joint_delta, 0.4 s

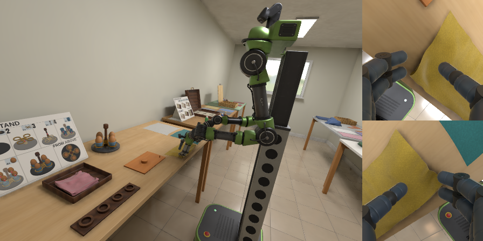R joints -26 -25 113 18 -30 135, 410 -70 883, 44 0 -90, -55 -79 -27, 38, tips 0 -28 145, 12 27 147, -12 27 147. L joints 8 -27 114 51 -49 94, 415 190 882, 43 -2 -90, 58 -76 29, 39, tips 0 29 146, 12 -27 147, -12 -28 147. Torso joints 728. Base. Camera 26 1184 1381, 37 -89 -26, -91 -41 11

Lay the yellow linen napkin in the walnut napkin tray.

R509554520535337452511t500495500i500506500m500505500 L455578515395343610510t500505500i500495500m500495500 B500500500
